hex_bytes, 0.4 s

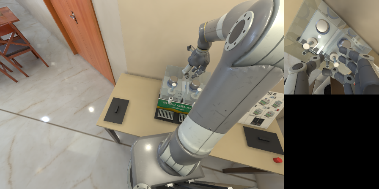R 324 545 536, 9 100 5, 93 -10 35, 44, tips 0 -35 176, 30 31 178, 0 32 177, -30 -16 152. Base. Camera 921, 0 82 57, 100 0 0

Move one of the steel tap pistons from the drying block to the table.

750C7881E8068207E5B54800800800800800800800800800800800800800800800
